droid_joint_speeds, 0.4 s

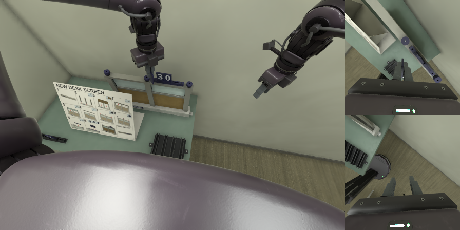R joints 124 45 -127 97 -76 21 97, 508 -270 358, 0 -1 -100, 65 -76 0, 38. L joints 126 28 -130 96 -70 27 15, 517 186 361, 0 7 -100, 69 -73 -5, 5. Torso joints 939. Base. Camera 121 12 772, 47 9 -88, 19 -98 0

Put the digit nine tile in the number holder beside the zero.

[0.00, 0.00, 0.00, 0.00, 0.00, 0.00, 0.00, 0.65, 0.01, -0.40, -0.04, -0.16, 0.13, 0.17, -1.22, 1.00, 0.000, 0.000, 0.000, 0.000]
